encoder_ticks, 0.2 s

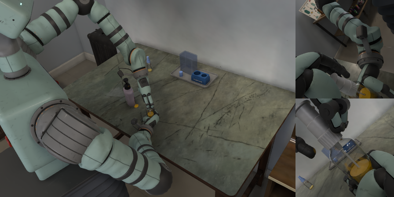R joints 33 21 -78 81 93 46 18, 428 77 87, 28 96 -5, 96 -28 -8, 0, tips -17 19 86, 17 30 65, 4 25 61. L joints 109 33 -135 96 12 30 51, 408 35 163, 0 -5 -100, 28 96 -4, 40, tips 13 -12 104, 18 -65 105, 3 -64 105. Torso joints 303. Base. Camera -11 -693 887, 39 66 -64, 79 -60 -14
2425,2289,1157,2974,3106,2567,2256,0,-17,19,86,17,30,65,4,25,61,3289,2422,512,3140,2187,2390,2624,40,13,-12,104,18,-65,105,3,-64,105,303,0,0,2048

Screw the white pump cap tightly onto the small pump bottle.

2421,2285,1161,2973,3107,2573,2254,0,-17,19,86,18,32,59,5,27,54,3263,2484,557,3223,2287,2218,2674,37,13,-14,104,18,-64,105,3,-64,105,303,0,0,2048
